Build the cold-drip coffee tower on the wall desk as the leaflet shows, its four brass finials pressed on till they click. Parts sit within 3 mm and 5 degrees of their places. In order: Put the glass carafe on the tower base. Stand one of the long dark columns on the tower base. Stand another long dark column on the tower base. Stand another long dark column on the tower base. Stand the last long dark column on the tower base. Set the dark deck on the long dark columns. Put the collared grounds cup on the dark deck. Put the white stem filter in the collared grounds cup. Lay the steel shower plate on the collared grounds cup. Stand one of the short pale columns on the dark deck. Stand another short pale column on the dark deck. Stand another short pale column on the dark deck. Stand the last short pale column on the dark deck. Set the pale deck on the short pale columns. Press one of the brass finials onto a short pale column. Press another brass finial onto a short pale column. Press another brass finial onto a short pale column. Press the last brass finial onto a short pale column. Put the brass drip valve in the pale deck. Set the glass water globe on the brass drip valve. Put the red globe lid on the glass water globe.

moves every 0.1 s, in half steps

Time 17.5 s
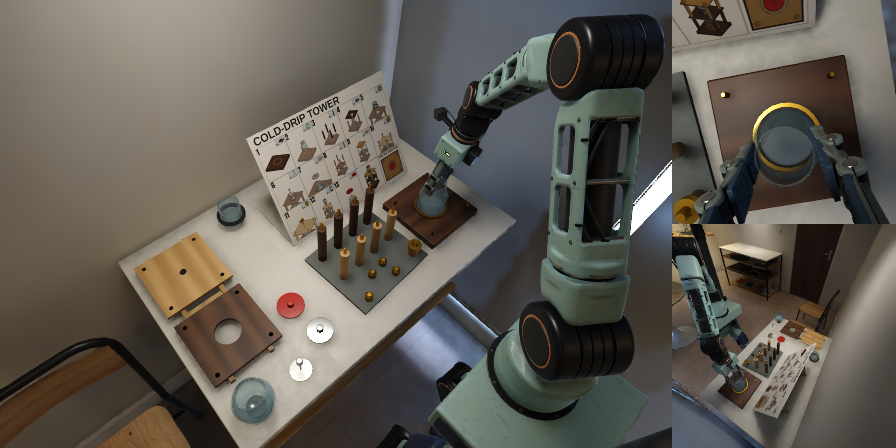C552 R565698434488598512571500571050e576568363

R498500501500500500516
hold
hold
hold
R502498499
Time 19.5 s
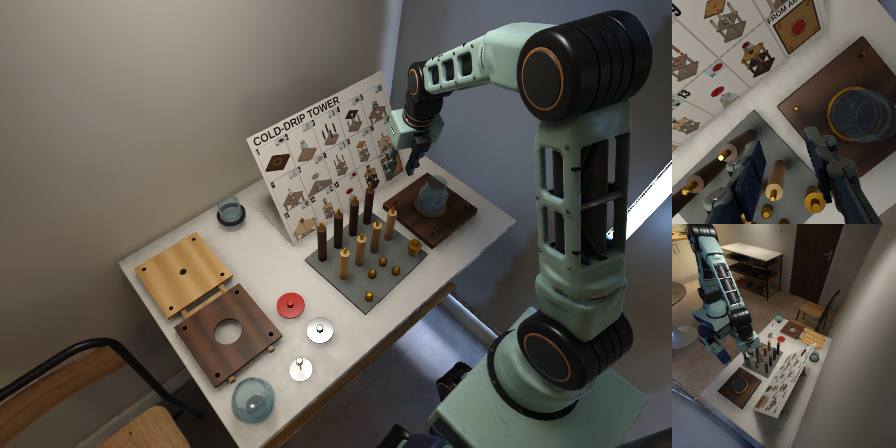C552 R537679427495598517597500525040e560560346

R437486484498532501500
R442488485500530500500
R451494485500526500500
R464500491501518502500
R476506495501512502500
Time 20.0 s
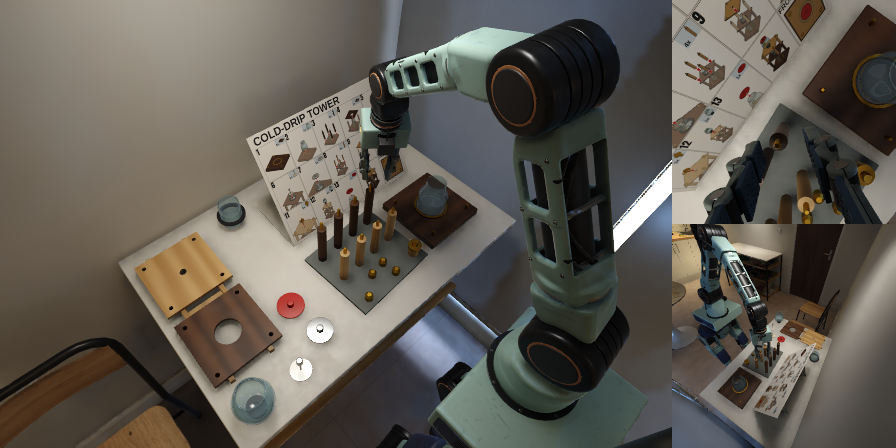C552 R524677423500598518600500502040e552561342

R488506498500506500500
R497502499500502500500
R500500500
hold
R498502501
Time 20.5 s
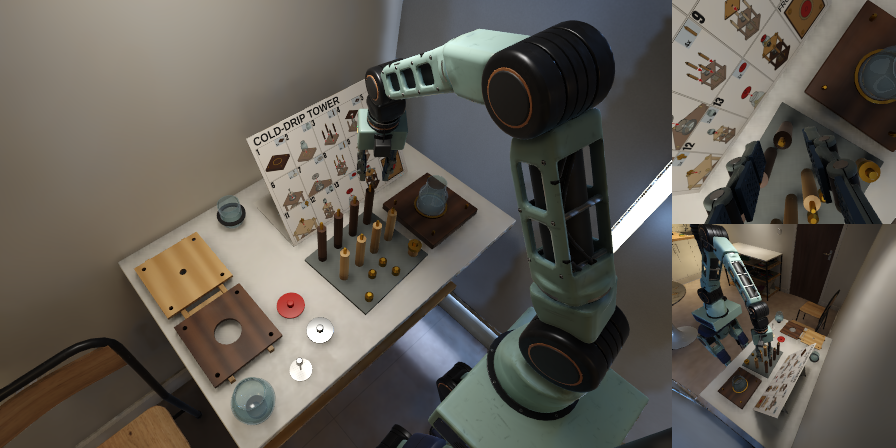C552 R523678423500598518600500500040e551561342

R496514500
R493530499
R496544500
R499552503
R501556502
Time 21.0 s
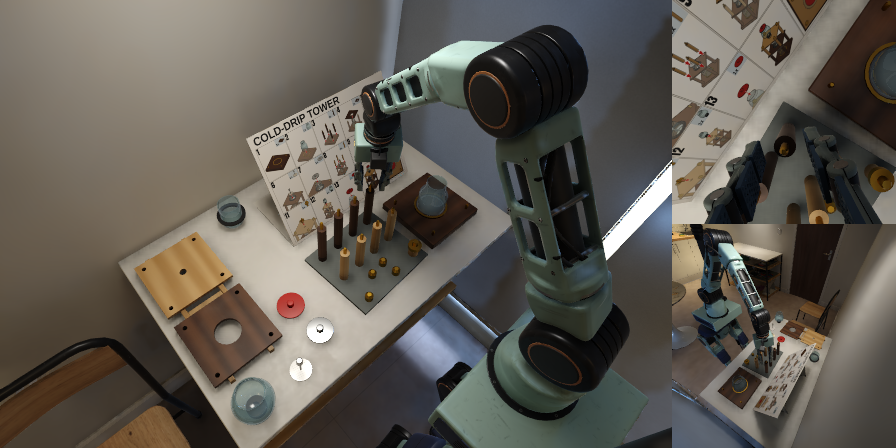C552 R522688423500598517600500500040e548564346

R501552502
R501542502
R500530500
R500516500
R500508500
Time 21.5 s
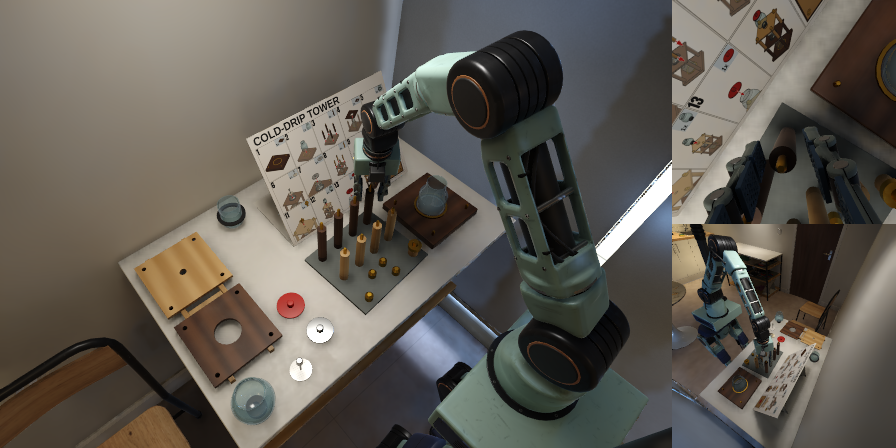C552 R522697424500598518600500500040e545568350

R500504500
hold
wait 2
R500500500500500500473
hold
hold
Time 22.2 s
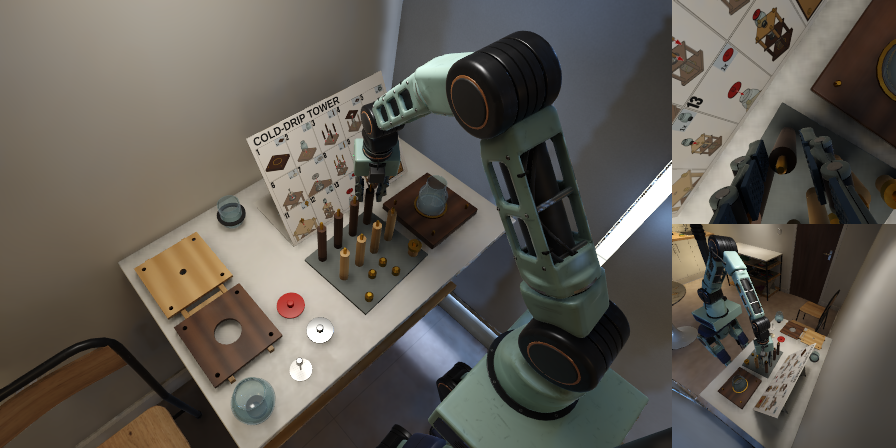C552 R522697423500598518600500500028e545568351

hold
hold
hold
R500494500
R500486500500500500490
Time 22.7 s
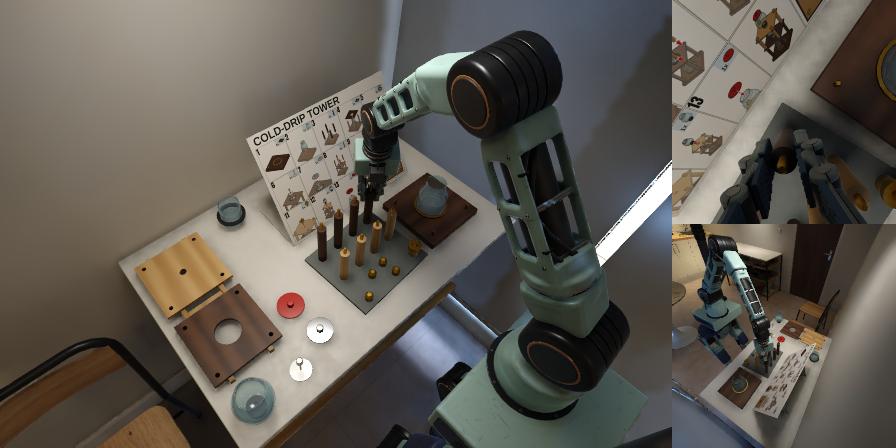C552 R522696423500598518600500500020e545568350

R500476500
R500468500
R503462503
R509458507
R524460521
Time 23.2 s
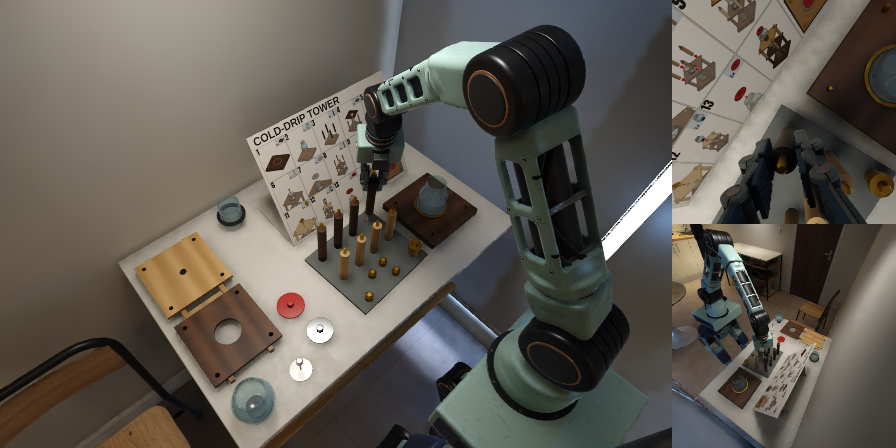C552 R523687425500598518600500500020e548565347

R543464536
R561472549
R575480562
R581490566
R584496569499500498500
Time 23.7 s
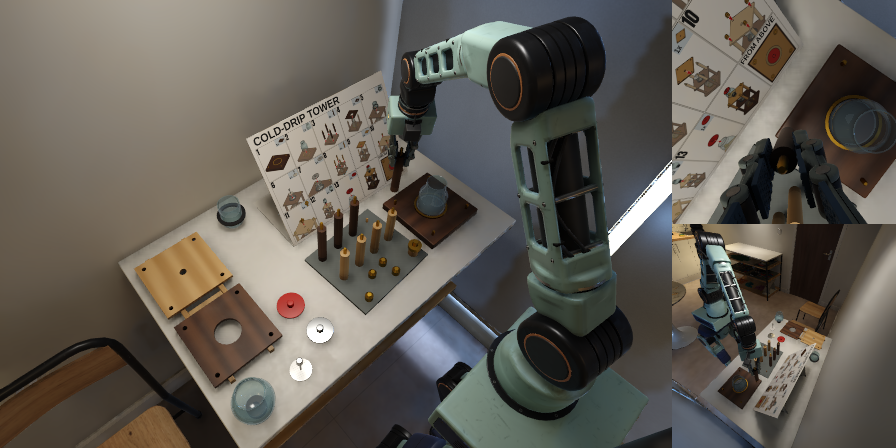C552 R542681440500599517600501500020e556565353

R584500569
R584504569
R581508566
R571512557
R555514545
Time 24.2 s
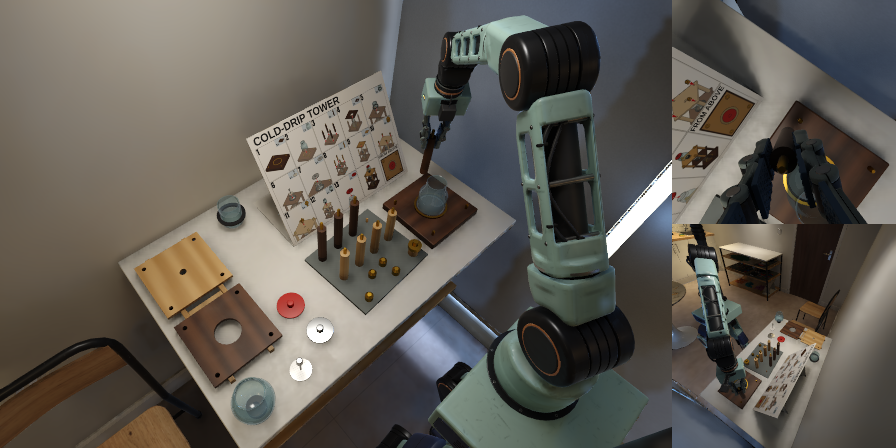C552 R563683457500599516600500500020e564573366

R539516532
R520512518
R507506508
hold
R499500498
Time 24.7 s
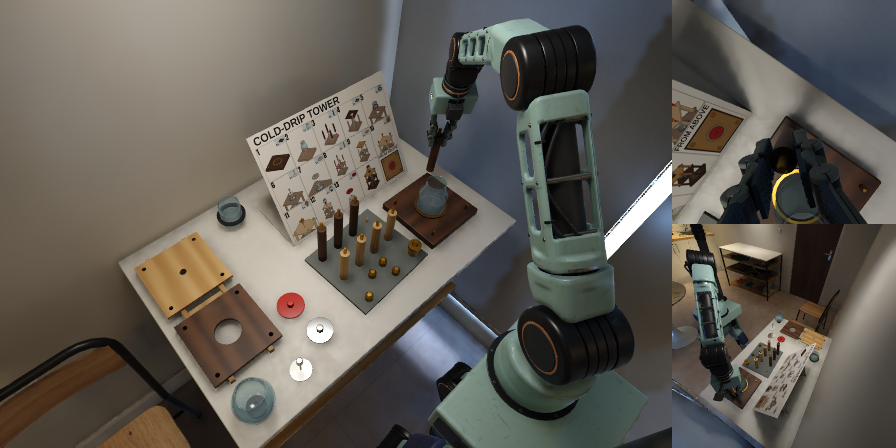C552 R567685461500599517600500500020e566576370

hold
R499502498
R500504496
R499508492
R499508492
R499508492
